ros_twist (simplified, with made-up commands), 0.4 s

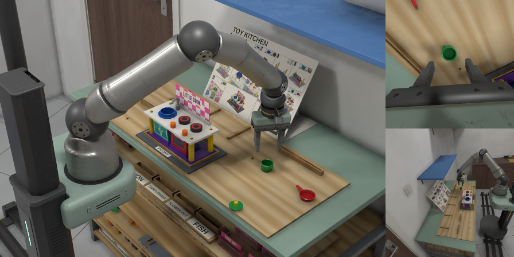R 540 -208 99, -1 0 -100, -88 48 1, 62. Base. Camera -540 -1154 1094, 53 65 -55, 77 -64 0

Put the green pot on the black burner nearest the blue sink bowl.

twist: {linear: {x: 0.004, y: -0.011, z: -0.069}, angular: {x: 0.00, y: 0.00, z: -0.02}}
gripper: {position: 0.062}
cmd_vel: {linear: {x: 0.000, y: 0.000}, angular: {z: 0.000}}
